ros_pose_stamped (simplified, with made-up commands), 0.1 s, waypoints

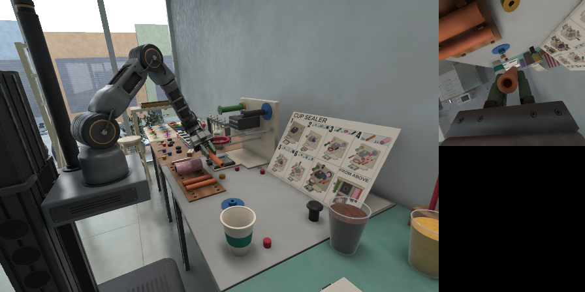R 459 21 138, 16 -81 -56, 97 4 23, 23. Base. Camera 151 -766 452, 39 87 -32, 90 -43 -7
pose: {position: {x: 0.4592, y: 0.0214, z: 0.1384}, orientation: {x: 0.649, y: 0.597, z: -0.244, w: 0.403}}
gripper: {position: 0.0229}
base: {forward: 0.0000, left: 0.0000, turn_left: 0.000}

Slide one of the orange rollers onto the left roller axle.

pose: {position: {x: 0.4704, y: 0.0497, z: 0.1570}, orientation: {x: 0.574, y: 0.662, z: -0.192, w: 0.443}}
gripper: {position: 0.0136}
